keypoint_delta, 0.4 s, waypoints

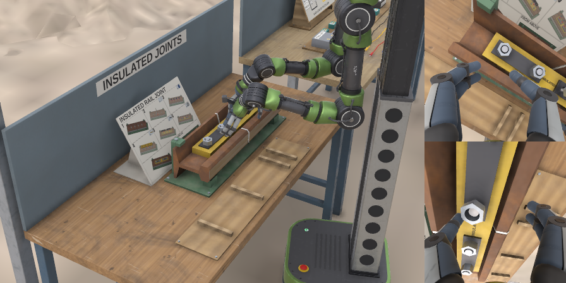R 140 1270 2218, 0 100 0, 98 0 -19, 110, tips 0 -65 145, 12 62 147, -12 62 146. L 52 1207 1994, -50 86 8, 6 -5 100, 49, tips 0 34 145, 12 -33 146, -12 -32 146. Base. Camera 1415, 0 54 84, 100 0 0

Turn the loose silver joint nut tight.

R549501512506501498497500500t500502501i500500500m500500500 L500500501501499505500499496t500500500i500500500m500500500 B500500500
